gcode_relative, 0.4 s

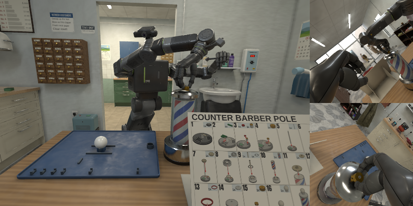R 584 -88 334, 1 0 -100, -9 -100 0, 22, tips 14 27 124, 24 65 125, 6 64 125, -10 42 56, -22 42 51. L 442 268 426, 48 -51 -71, -39 60 -69, 16, tips 15 -31 124, 21 -62 125, 4 -62 126, -12 -62 122, -28 -65 109. Base. Camera 1103 -502 397, -87 45 -22, 45 89 2

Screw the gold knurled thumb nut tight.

T1 G91 G1 X-1.4 Y0.0 Z-0.5 A0.4 B0.4 C9.4 S24.5
T1 M100 (thumb) -2.7 -14.5 3.3
T1 M100 (index) 1.3 6.9 1.4
T1 M100 (middle) 0.1 6.3 2.0
T1 M100 (ring) 0.0 0.3 -0.6
T2 G91 G1 X0.0 Y0.4 Z-0.1
